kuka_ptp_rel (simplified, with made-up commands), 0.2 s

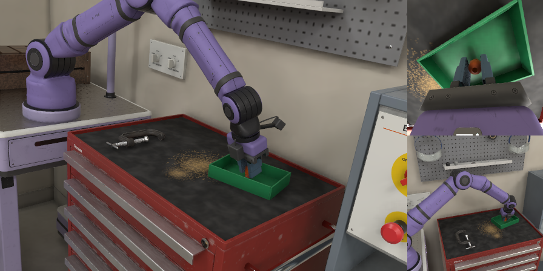R joints -18 53 -10 76 -144 -51 -98, 966 143 995, 3 34 -94, 100 -6 0, 23. Camera 1556 -623 1418, -67 66 -34, 67 73 11

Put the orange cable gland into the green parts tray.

PTP_REL {A1 -0.04, A2 0.29, A3 0.03, A4 0.29, A5 0.13, A6 0.85, A7 -0.38}
GRIP(38.3)
